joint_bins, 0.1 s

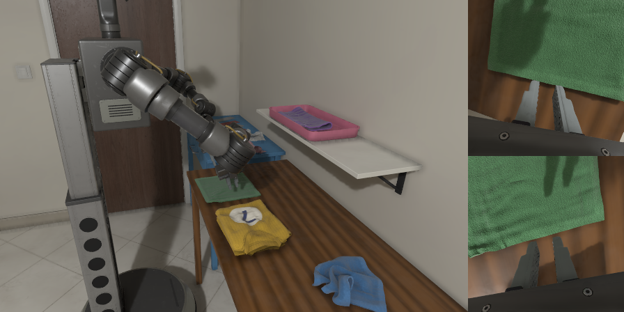R joints 49 22 -79 98 -67 -46 59, 462 -81 80, 25 19 -95, 97 -6 24, 20. L joints 67 34 -107 102 -44 -30 50, 475 173 82, 23 -22 -95, -97 6 -25, 20. Torso joints 864. Base. Camera 27 -1169 699, 35 86 -38, 93 -37 1

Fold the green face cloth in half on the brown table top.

132 124 130 116 126 137 125 71 130 124 130 118 124 139 127 71 128 128 128 128
